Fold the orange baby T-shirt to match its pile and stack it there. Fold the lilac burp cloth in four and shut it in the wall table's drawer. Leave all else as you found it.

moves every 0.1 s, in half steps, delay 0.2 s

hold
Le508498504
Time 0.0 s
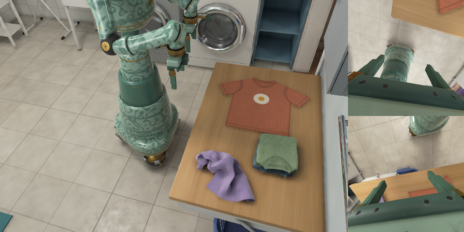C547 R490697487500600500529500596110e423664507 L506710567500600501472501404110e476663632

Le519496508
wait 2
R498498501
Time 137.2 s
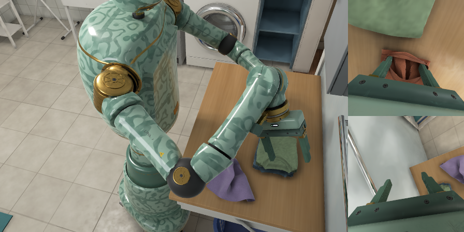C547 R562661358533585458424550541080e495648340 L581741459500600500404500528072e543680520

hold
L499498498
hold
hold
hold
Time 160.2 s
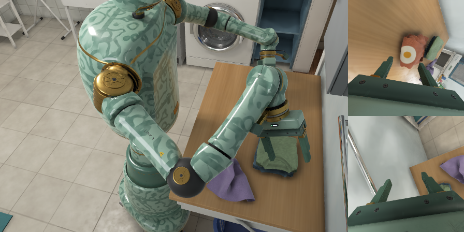C547 R562661358533585458424550541080e495648340 L588726498495577437495436423067e527672565

L496504475526498498500
L496508475530498500496
L496510472533496500500
L496512472533494497495
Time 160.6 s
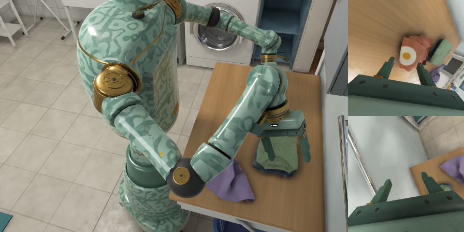C547 R562661358533585458424550541080e495648340 L587728493497588452496452412056e531671562

L496514475532496498500
L497516477532496498497
L500520480529496498500
L501524484524498499500
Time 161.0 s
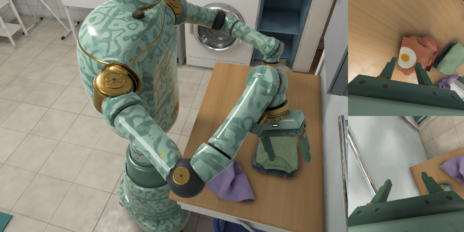C547 R562661358533585458424550541080e495648340 L587731488499597474499474403048e537672554

L499526488520498500500
L498526491517498499500
L499516496512498499500
L499504498504500499497
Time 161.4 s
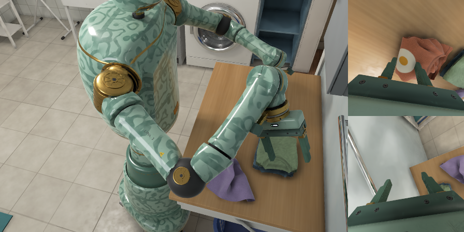C547 R562661358533585458424550541080e495648340 L587736485500599489501489401048e541673546

hold
hold
L499500498
hold
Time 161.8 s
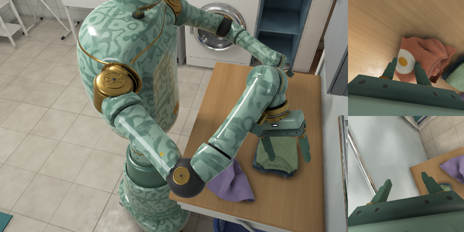C547 R562661358533585458424550541080e495648340 L587737485500600491501491400045e541673545

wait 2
L498502501
L498506501
L500510500
L500512500
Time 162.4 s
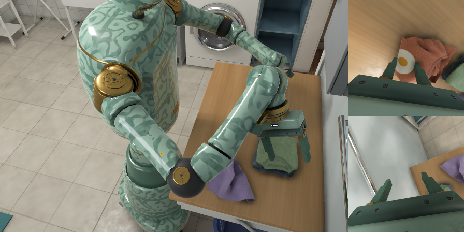C547 R562661358533585458424550541080e495648340 L587738485500600491501491400045e541674544

L500510500
L498510501
L498510501
L500512500
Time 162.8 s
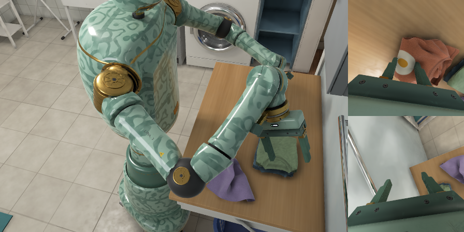C547 R562661358533585458424550541080e495648340 L587740484500600491501491400045e540675544

L500512500
L498512501
L498512501
L498512501
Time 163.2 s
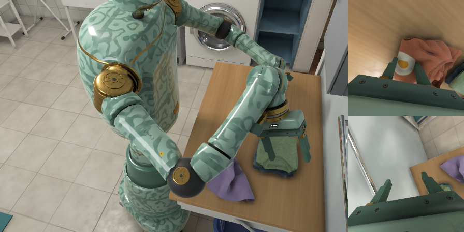C547 R562661358533585458424550541080e495648340 L587742484500600491501491400045e540676543

L498514501
L500498500
hold
hold
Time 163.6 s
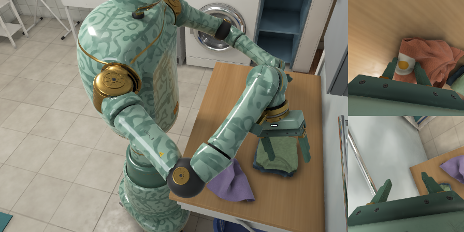C547 R562661358533585458424550541080e495648340 L587744484500600491501491400045e540676543

hold
hold
hold
L500504500491500502500
L500508500483500501500
